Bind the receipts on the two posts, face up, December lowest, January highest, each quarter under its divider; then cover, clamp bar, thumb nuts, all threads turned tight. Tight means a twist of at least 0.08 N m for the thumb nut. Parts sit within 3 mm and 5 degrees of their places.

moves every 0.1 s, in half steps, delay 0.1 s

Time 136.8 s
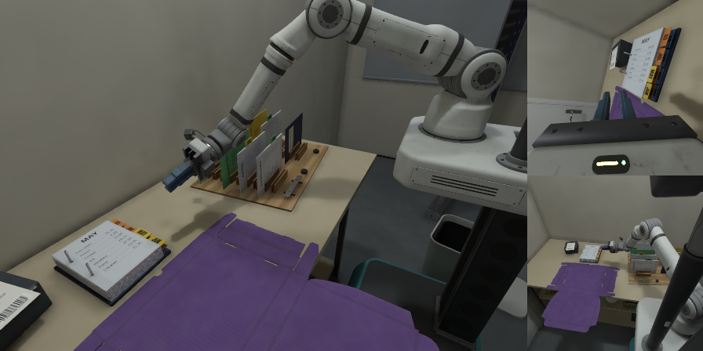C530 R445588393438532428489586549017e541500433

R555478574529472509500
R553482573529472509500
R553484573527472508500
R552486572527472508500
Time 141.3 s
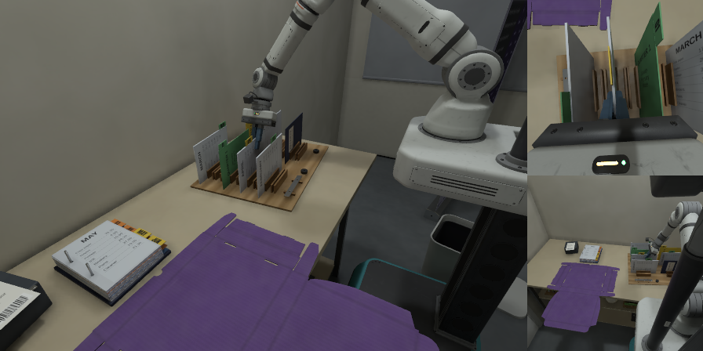C530 R495600468483591461409500540003e560476467

R489404482497508495500
R472428465493516486500
R458464450490524481500
R450494438486528480500
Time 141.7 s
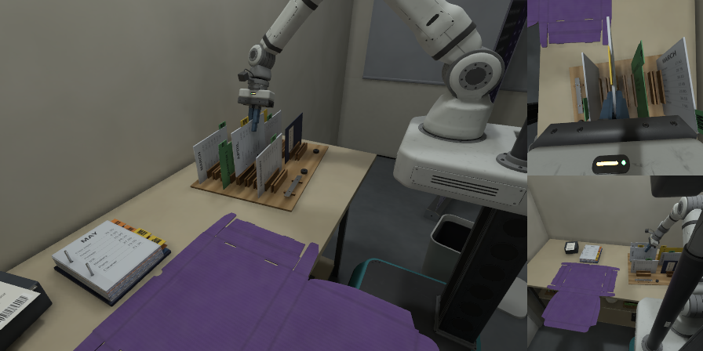C530 R492582465485591460411505546003e565467462

R449506437483530480500
R450510438483530480500
R450510438482528481500
R450512438482528484500
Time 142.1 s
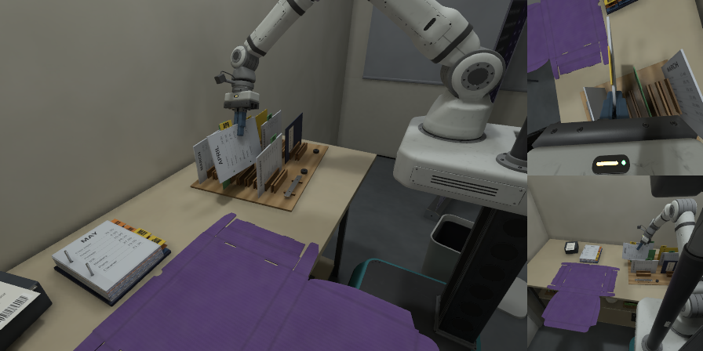C530 R482583452490588454425524562003e558474458

R450512438482530484500
R452510440479530484500
R452510440479530484500
R449508440478530486500
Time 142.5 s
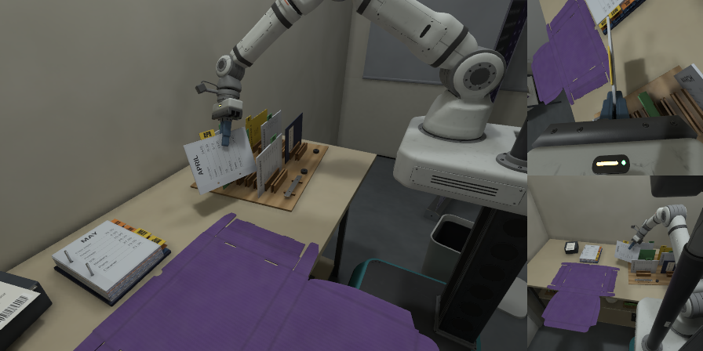C530 R472585439490583445443541572003e551482454

R448508438478528489500
R449508440477528490500
R449508440477530490500
R448508441475530492500
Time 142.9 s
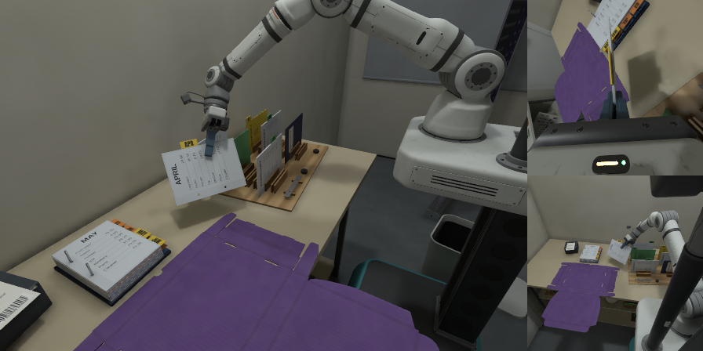C530 R461587426485575435463557574003e546491450

R448508441474530493500
R448508441476530495500
R448508441474530496500
R446506443474530496500
